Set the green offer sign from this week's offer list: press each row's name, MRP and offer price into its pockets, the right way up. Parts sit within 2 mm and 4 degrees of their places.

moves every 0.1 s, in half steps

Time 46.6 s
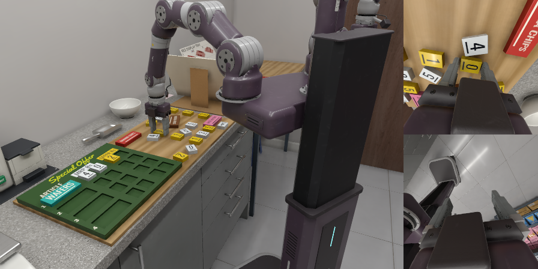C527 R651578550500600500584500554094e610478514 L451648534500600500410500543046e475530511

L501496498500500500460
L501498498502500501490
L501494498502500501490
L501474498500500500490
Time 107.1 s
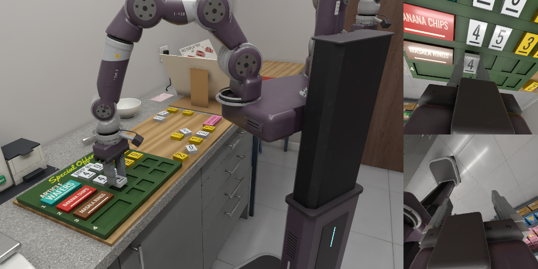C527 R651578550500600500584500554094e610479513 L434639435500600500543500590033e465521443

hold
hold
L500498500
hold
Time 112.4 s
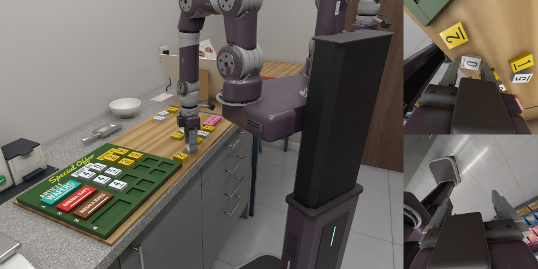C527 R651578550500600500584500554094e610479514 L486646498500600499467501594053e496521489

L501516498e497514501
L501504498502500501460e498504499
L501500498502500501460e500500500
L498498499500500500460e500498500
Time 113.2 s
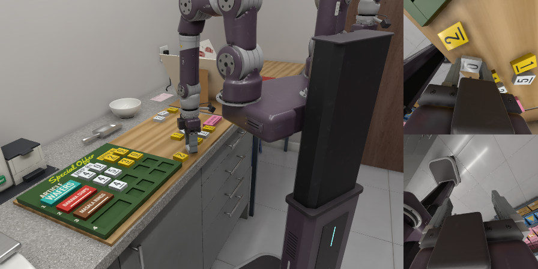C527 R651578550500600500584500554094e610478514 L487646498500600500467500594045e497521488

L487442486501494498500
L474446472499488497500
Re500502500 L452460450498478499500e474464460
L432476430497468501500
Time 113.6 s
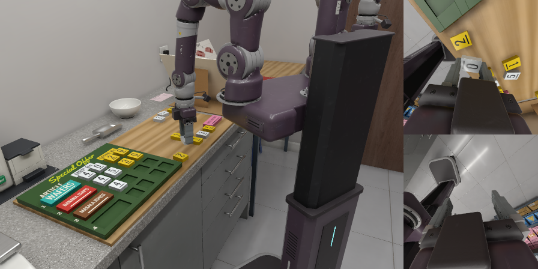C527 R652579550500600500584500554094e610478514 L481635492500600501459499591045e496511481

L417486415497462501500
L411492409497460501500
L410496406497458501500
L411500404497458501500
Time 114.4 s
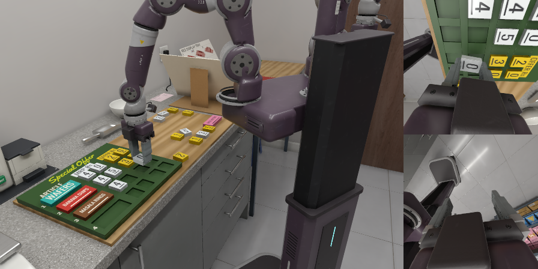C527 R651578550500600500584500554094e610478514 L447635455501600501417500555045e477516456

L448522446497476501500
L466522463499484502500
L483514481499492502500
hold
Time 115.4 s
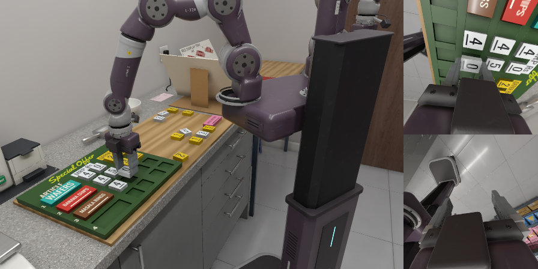C527 R651578550500600500584500554094e610478514 L439639446500600500410500544045e472521451

L504512500
L504522500
L504522500
L502518501
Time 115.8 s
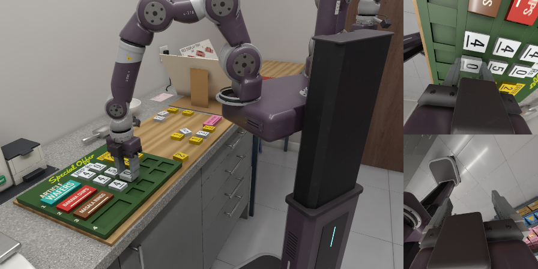C527 R651578550500600500584500554094e610478514 L440643446500600500410500544045e471524451

L500516500
L502514501
hold
hold
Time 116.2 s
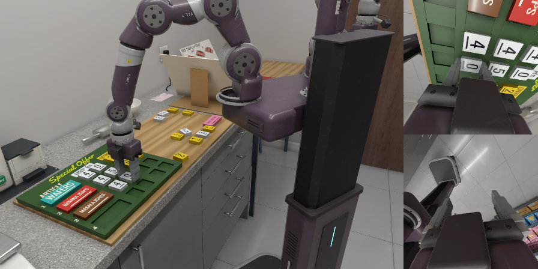C527 R651578550500600500584500554094e610478514 L440645446500600500410500544045e470526451

hold
L502504501500500500514
L502504501500500500507
hold
L500500500
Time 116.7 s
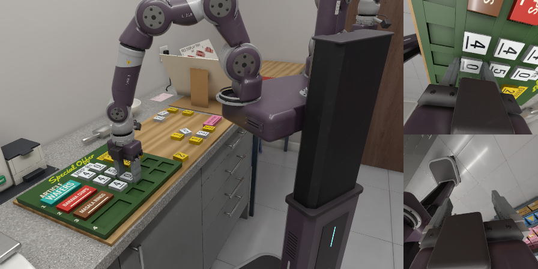C527 R651578550500600500584500554094e610478514 L440646446500600500410500544052e470526451

L501494498
L500474500
L501450503
L514448512
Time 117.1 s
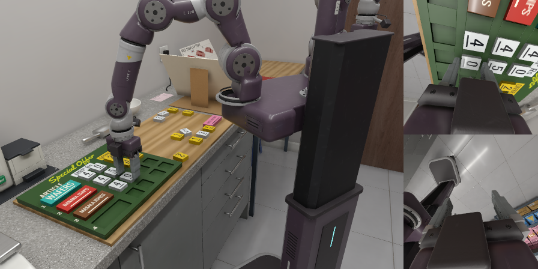C527 R651578550500600500584500554094e610478514 L440641446500600500410500544052e472522451

L529460526500504500500
L551476544501506498500
L567486560501508498500
L578490574501510498500e545478543
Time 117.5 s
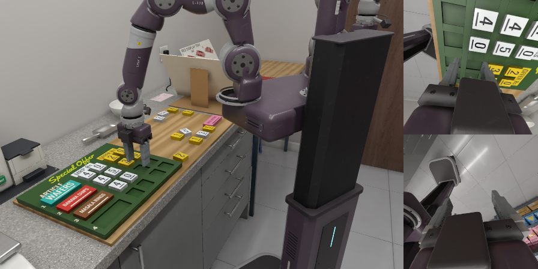C527 R651578550500600500584500554094e610478514 L449635455500600500412500547052e478515457

L586494580500512500500
L590500580500512500500
L590506580501512498500
L581514573502510497500
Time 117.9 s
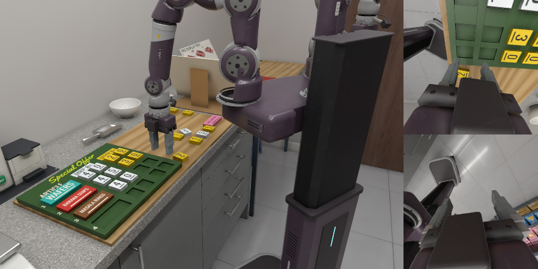C527 R651578550500600500584500554094e610479513 L466635472499600499416499555052e487511468

L570520562501508498500
L552524545501506498500
L533524530501504498500
L518516517
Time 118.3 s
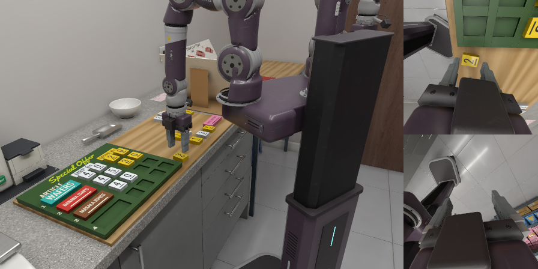C527 R651578550500600500584500554094e610479514 L477639482500600499419500558052e490514477

hold
hold
hold
L500518500
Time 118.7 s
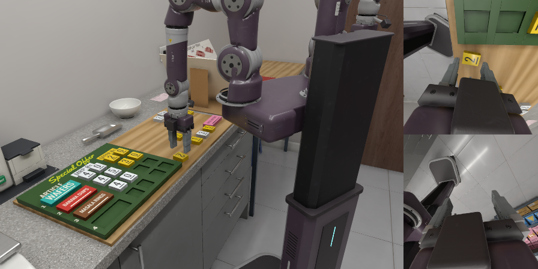C527 R651578550500600500584500554094e610479514 L478640483500600500419500559052e490515478

Re500498500 L499536502e494536503
Re500496500 L500540500e497540501
L500530500e497530501
L501516498e495516502
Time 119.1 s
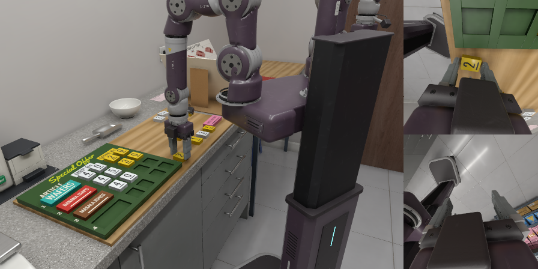C527 R651578550500600500584500554094e610479514 L478647484500600500419500558052e488522479

Re498500499 L500504500502502501460e501506498
L500498500502502501460
L500500500500500500460
L500500500500500500490
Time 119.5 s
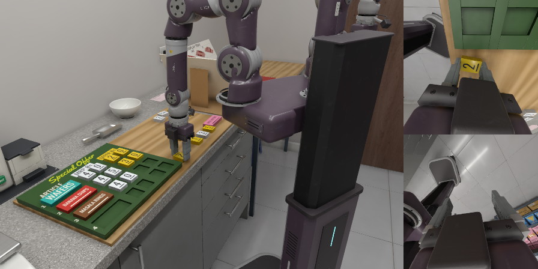C527 R651578550500600500584500554094e610479514 L478648483500600500419500559045e488523478

L500494500500500500490
L500474500500500500490
L498452499500502500500
L496442495500514500500
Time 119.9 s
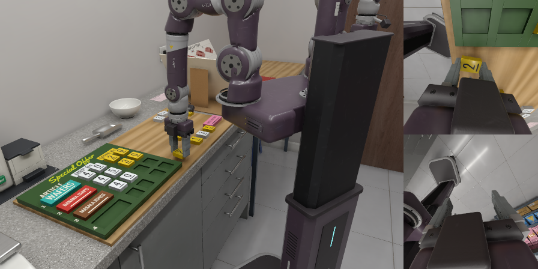C527 R651578550500600500584500554094e610479514 L477643484500600500420500560045e491518477

L491446492500530500500e514454483
Re502498501 L480460487498552499500e496466486
L471474482498572499500e490480485
L465488476499588497500
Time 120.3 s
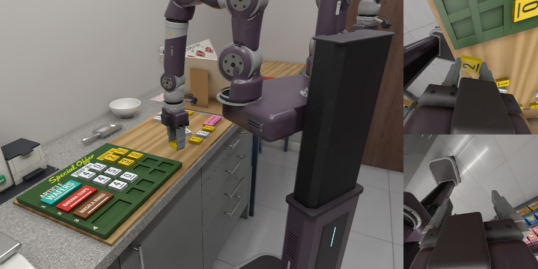C527 R652579550500600500584500554094e610478514 L474634481500600500445500584045e492511474

L464490475500596500500
L464496475500598500500
L464498475500598500500
L464500475500600500500
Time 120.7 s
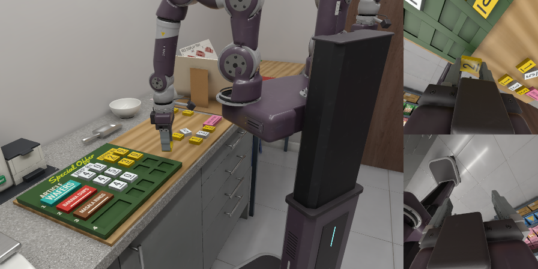C527 R651578550500600500584500554094e610478514 L467633476501600501512499599045e488511469

L462500474499600502500
L462500474499598502500
L465500473499598502500
L464500475501598503500
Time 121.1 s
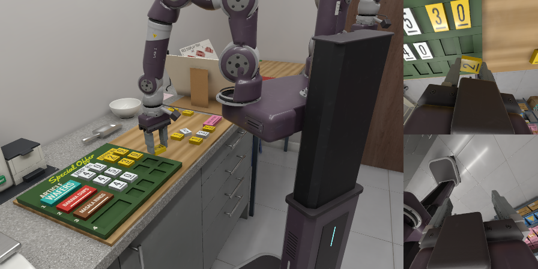C527 R651578550500600500584500554094e610478514 L459633470501600500575499567045e484512466

L462500474501600503500
L464502475500600500500
L464506475499596502500
L467512477499588502500
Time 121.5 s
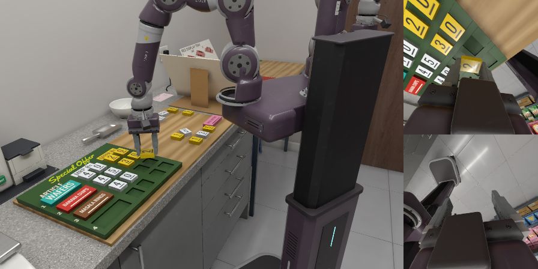C527 R651578550500600500584500554094e610478514 L451634464500600501600500501045e480514462

L474518481499578502500
L480522487499558502500
L487522490499538502500
L494514494500518500500
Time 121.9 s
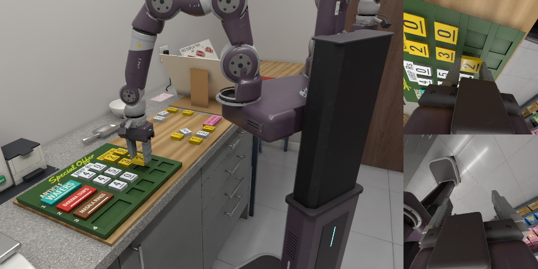C527 R651578550500600500584500554094e610478514 L447639461500600500591500459045e476518461

L498504499500506500500
hold
hold
L503510502
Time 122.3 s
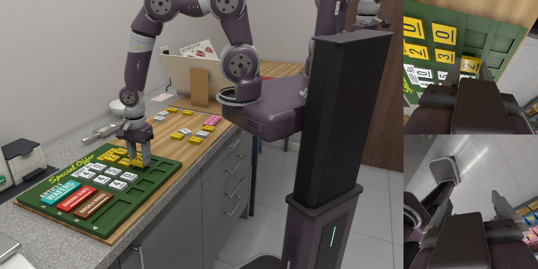C527 R651578550500600500584500554094e610478514 L447639461500600500590500456045e475519461

L503522502
L502522501
L500518500
L500514500
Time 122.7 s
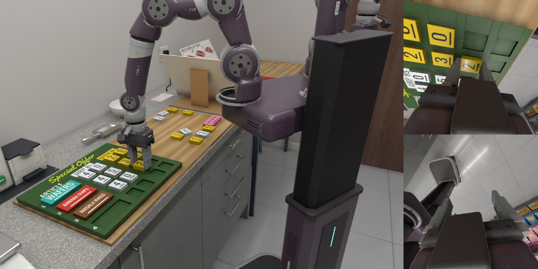C527 R651578550500600500584500554094e610478514 L447644461500600500590500456045e473522461

L502514501
hold
hold
hold
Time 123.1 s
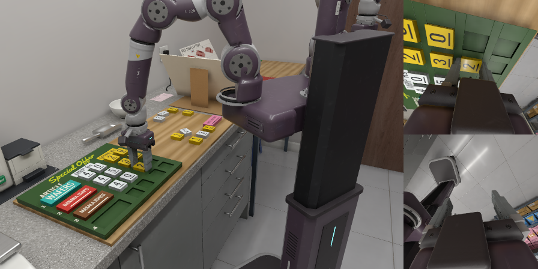C527 R651578550500600500584500554094e610478514 L447645461500600500590500456045e473524461

hold
L502504501500500500514
L502504501500500500507
hold
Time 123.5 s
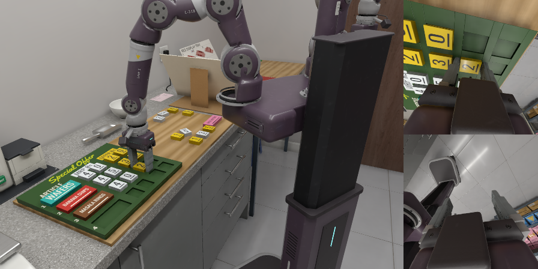C527 R651578550500600500584500554094e610478514 L447646461500600500590500456052e473524461

hold
L500484500
L500460500
L504448509
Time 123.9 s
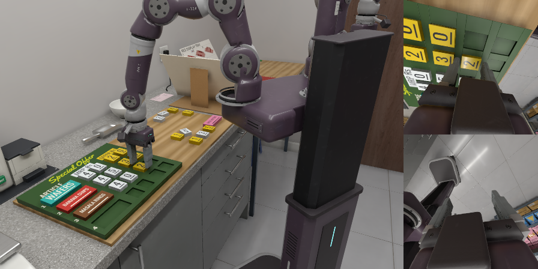C527 R651578550500600500584500554094e610478514 L447641461499600500590501456052e474521461

L508454527
L515468554
L523480586
L531490609
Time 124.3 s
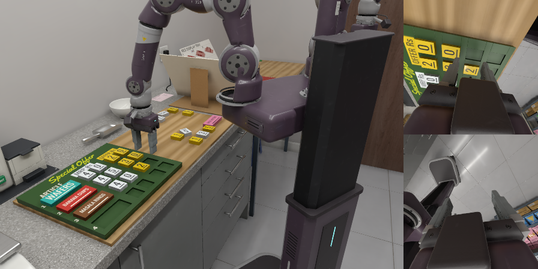C527 R651578550500600500584500554094e610478514 L450635475499600499590500456052e479515468

L534494623e525502569
Re497504498 L537496631e529506571
L539498632
L539498632
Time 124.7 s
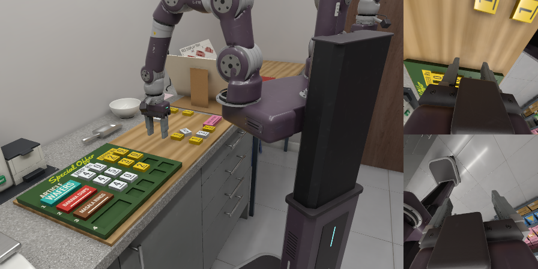C527 R651578550500600500584500554094e610479513 L457634502499600499590500456052e485516483

L537500631
L536500632504500497500
L537500631
L539500632
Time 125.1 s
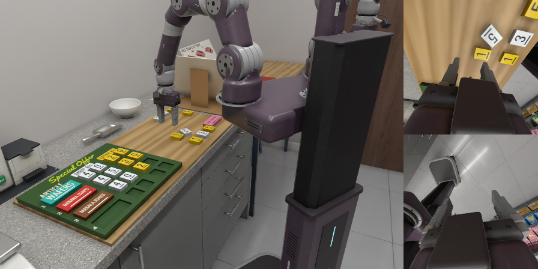C527 R651578550500600500584500554094e610479513 L463634529500600499590500457052e489520498

L539500632
L539500632
L537500631
L537502631
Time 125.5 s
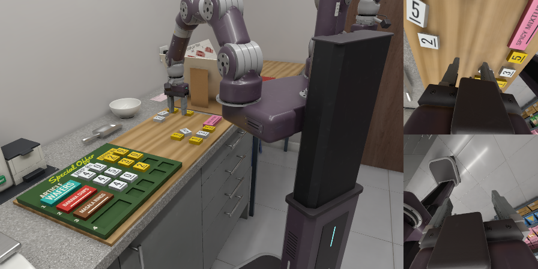C527 R651578550500600500584500554094e610479513 L470634557500600499590500457052e494527513

L537506631
L534512623
L532518610e516574562
L525522585503500499500e512568552
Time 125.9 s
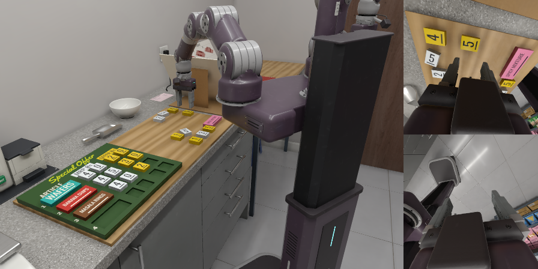C527 R651578550500600500584500554094e610479514 L476636582500600499590500457052e498542526

L519526561e509558537
L510522535e504542521
L503510515e501520510
Le499504502
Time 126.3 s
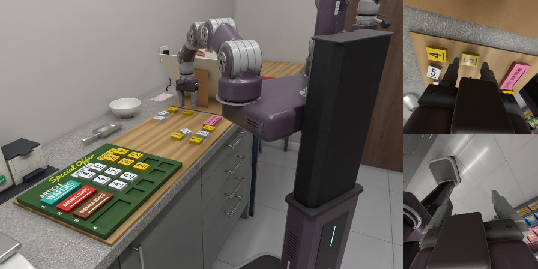C527 R651578550500600500584500554094e610478514 L478640589500600499590500457052e500550532

hold
hold
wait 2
L498498495
hold
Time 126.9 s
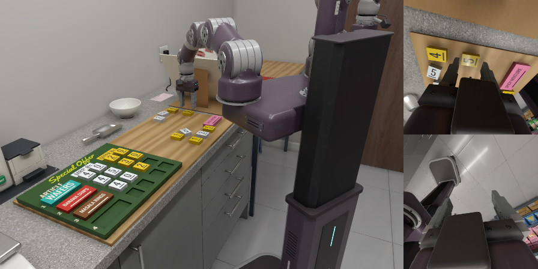C527 R651579550500600500584500554094e610478514 L478640588500600500590500457052e500550532

hold
hold
L497516496
Re500502500 L497532496e496522507
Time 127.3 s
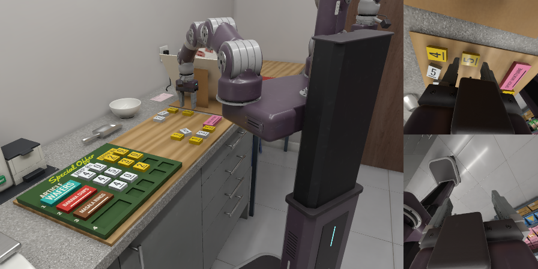C527 R651578550500600500584500554094e610478514 L478641588500600500590500457052e499551532

L497536496e495524509
L499528497
L499514497
L499504497500500500460
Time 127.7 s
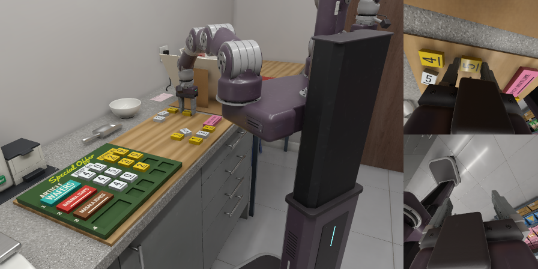C527 R651578550500600500584500554094e610478514 L477647588500600500590500457052e499555533

L499498497500500500460
L499498497500500500460
L499498497500500500490
L499494497500500500490
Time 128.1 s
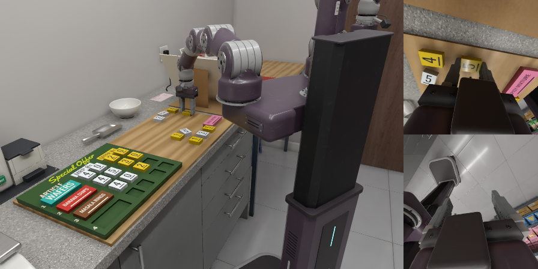C527 R651579550500600500584500554094e610478514 L477647588500600499590500457045e499555533

L501474498502500501490
L500452496
L496442479
L489446455
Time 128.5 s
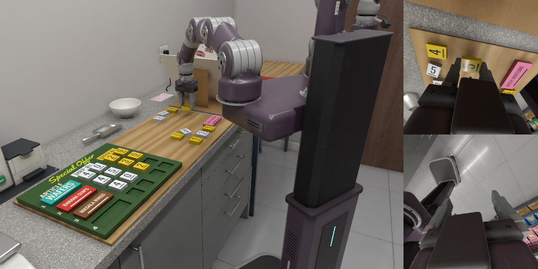C527 R652579550500600500584500554094e610478514 L477639586499600501590501457045e499546532

L480460425
L473474398
L468484377
L467488367
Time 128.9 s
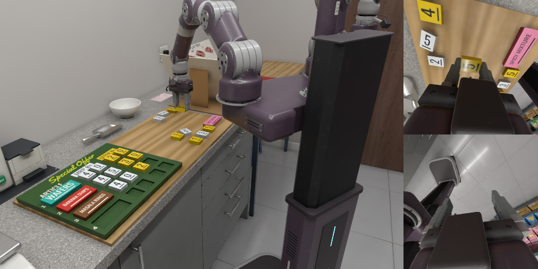C527 R651579550500600500584500554094e610478514 L472634564500600501590501457045e495529523

L465492361
L467496362
L467498362
L465498361
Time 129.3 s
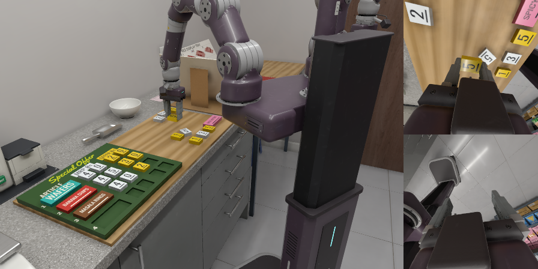C527 R651578550500600500584500554094e610478514 L466633536500600501590501456045e489518510

L465498361
L467500362
L466500364
L466500364
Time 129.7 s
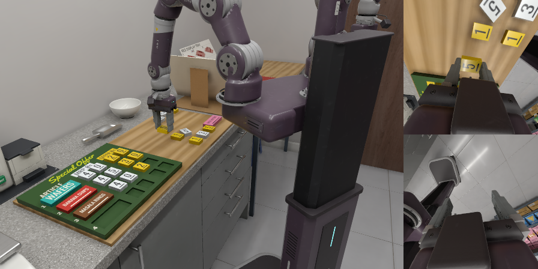C527 R651578550500600500584500554094e610478514 L460633508500600501590500456045e481512494

L466502364
L467506367
L471512376
L475518394
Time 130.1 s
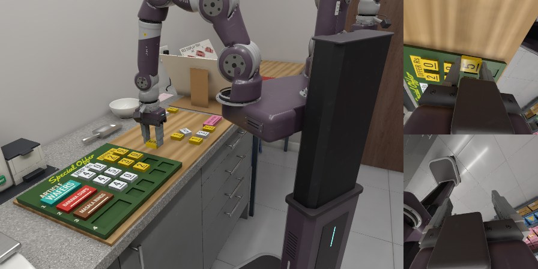C527 R651578550500600500584500554094e610478514 L454635481500600501590500456045e474511477

L482524421
L488522448
L494514474
L499506490
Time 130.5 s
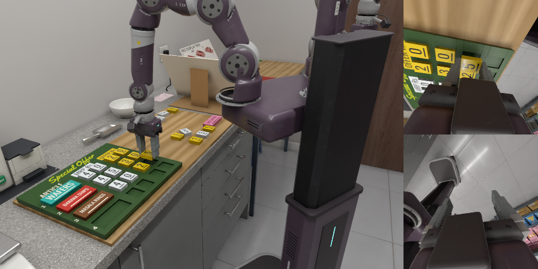C527 R651578550500600500584500554094e610478514 L452639472500600500590500456045e469515469

hold
hold
L500498500
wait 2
L501498503
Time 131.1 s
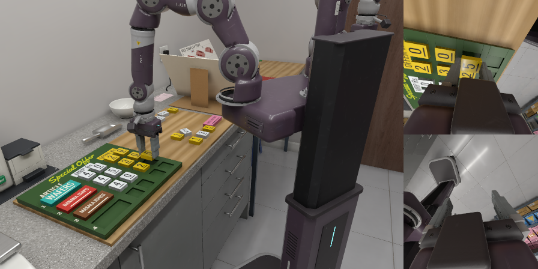C527 R651578550500600500584500554094e610478514 L452639472500600500590500456045e469515469

hold
hold
hold
L502512501
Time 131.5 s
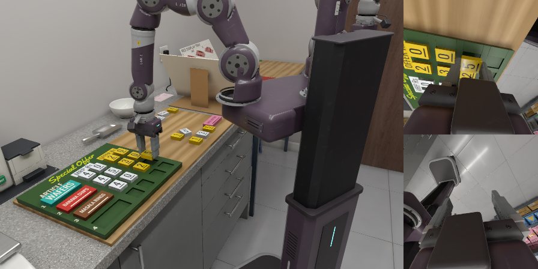C527 R651578550500600500584500554094e610478514 L452639472500600500590500456045e469515470

L503522502
L503524502
L502518501
L500514500
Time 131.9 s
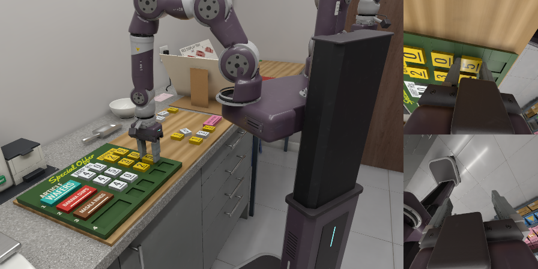C527 R651578550500600500584500554094e610478514 L452644473500600500590500456045e467519470

L501512498
L501508498
hold
hold
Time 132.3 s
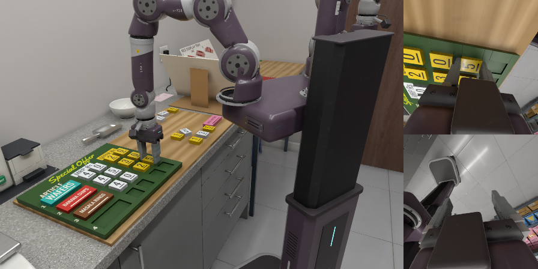C527 R651578550500600500584500554094e610478514 L452645473500600500590500456045e466520470

hold
L500504500500500500514
L500504500500500500507
hold
